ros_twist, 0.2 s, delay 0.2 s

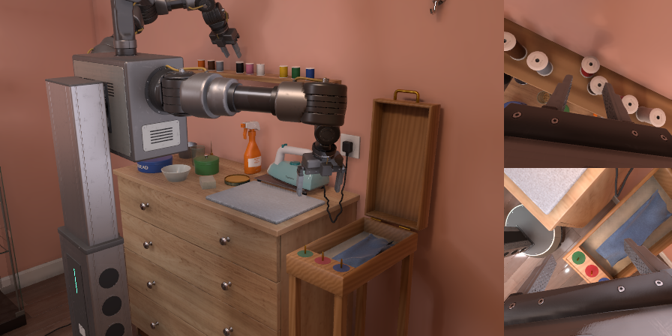R 442 -396 1007, 13 25 -96, 89 -45 0, 110. L 703 337 1355, 58 19 -79, 32 -95 0, 49. Base. Camera -650 -1398 1519, 61 74 -29, 76 -64 -2

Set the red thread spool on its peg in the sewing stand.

right_twist: {linear: {x: 0.000, y: 0.000, z: 0.000}, angular: {x: 0.00, y: 0.00, z: 0.00}}
right_gripper: {position: 0.110}
left_twist: {linear: {x: 0.003, y: 0.001, z: 0.000}, angular: {x: 0.00, y: 0.00, z: 0.00}}
left_gripper: {position: 0.049}
cmd_vel: {linear: {x: 0.000, y: 0.000}, angular: {z: 0.00}}
